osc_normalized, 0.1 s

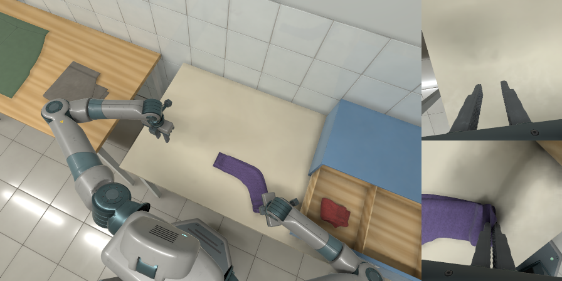R 426 -169 23, 12 12 -99, -70 -69 -17, 5. L 420 386 112, 0 0 -100, 16 -99 0, 36. Base. Camera 121 -89 1264, 33 23 -92, 57 -82 0

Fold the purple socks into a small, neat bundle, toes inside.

[0.021, 0.044, 0.086, -0.039, 0.044, -0.001, 1.00, 0.000, 0.000, 0.000, 0.000, 0.000, 0.000, 0.44, 0.000, 0.000, 0.000]
